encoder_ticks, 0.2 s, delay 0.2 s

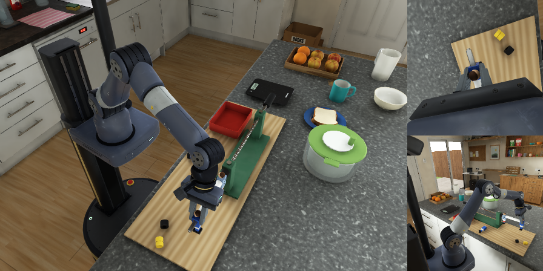R joints 12 48 59 -15 68 76, 620 -174 140, 4 -26 -96, -99 -13 0, 22. Torso joints 580. Base. Camera 894 -537 899, -42 60 -69, 82 58 1
2183,2593,2719,1872,2827,2912,22,580,0,0,2048

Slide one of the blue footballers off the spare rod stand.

2232,2624,2662,1879,2839,2856,0,580,0,0,2048
